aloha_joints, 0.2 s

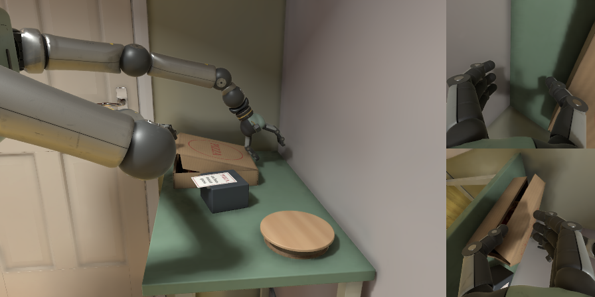R joints 64 0 -96 100 -12 -58 84, 477 297 128, 60 64 -49, 31 38 87, 43, tips 0 -31 144, 23 30 147, 0 30 147, -23 30 147. L joints 86 24 -109 34 -40 11 99, 853 311 78, 55 -12 -83, -81 17 -56, 88, tips 0 54 145, 23 -51 147, 0 -52 147, -23 -51 147. Torso joints 716. Base. Camera 357 -728 440, 28 91 -30, 96 -30 0
[1.498, 0.412, -1.896, 0.597, -0.694, 0.198, 1.736, 0.70, 0.000, 0.054, 0.145, 0.023, -0.051, 0.147, 0.000, -0.052, 0.147, -0.023, -0.051, 0.147, 1.121, 0.009, -1.668, 1.743, -0.213, -1.007, 1.458, 0.34, 0.000, -0.031, 0.144, 0.023, 0.030, 0.147, 0.000, 0.030, 0.147, -0.023, 0.030, 0.147, 0.716, 0.000, 0.000, 0.000]

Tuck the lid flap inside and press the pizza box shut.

[1.497, 0.408, -1.898, 0.590, -0.694, 0.202, 1.735, 0.70, 0.000, 0.054, 0.145, 0.023, -0.051, 0.147, 0.000, -0.052, 0.147, -0.023, -0.052, 0.147, 1.132, 0.015, -1.689, 1.712, -0.185, -0.971, 1.451, 0.34, 0.000, -0.031, 0.145, 0.023, 0.030, 0.146, 0.000, 0.029, 0.147, -0.023, 0.029, 0.147, 0.715, 0.000, 0.000, 0.000]
